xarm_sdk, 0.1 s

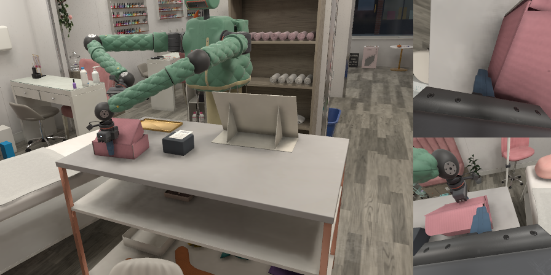R 822 -149 206, 85 19 -49, 22 -98 0, 0. L 986 -12 33, -1 0 -100, -97 -22 1, 0. Base. Camera 2006 1185 671, -79 -50 -36, -52 85 -4
right.set_servo_cartesian([822.2, -149.4, 206.4, -179.6, -60.7, 12.4])
right.set_gripper_position(0)
left.set_servo_cartesian([986.0, -12.0, 32.7, 179.4, -0.1, -77.1])
left.set_gripper_position(0)
base.move(0.0, 0.0, 0.0)

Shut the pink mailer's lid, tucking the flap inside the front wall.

right.set_servo_cartesian([813.2, -99.1, 209.5, -180.3, -60.0, 13.1])
left.set_servo_cartesian([986.4, -11.7, 32.0, 179.9, -0.2, -77.0])
base.move(0.0, -0.1, 0.0)
